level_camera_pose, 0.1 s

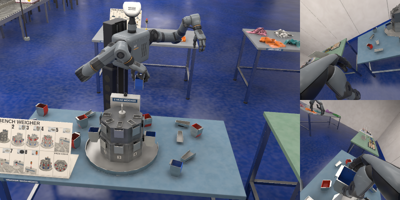R -28 741 1506, 0 98 21, 100 1 -4, 47, tips 16 14 124, 26 77 125, 6 77 125, -14 43 56. L 400 711 2016, 1 100 1, -44 0 90, 69, tips 17 -4 124, 27 -89 125, 6 -89 125, -13 -40 67. Base. Camera 1865, 2 51 86, 100 -5 0
R493685627500598521600501496047t500500500i500500500m500500500r500500500 L600678754501600501456500590069t500500500i500500500m500500500r500500500 B500500500

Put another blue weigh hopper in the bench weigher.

R485682615503598520598501480032t502521496i499490498m500489497
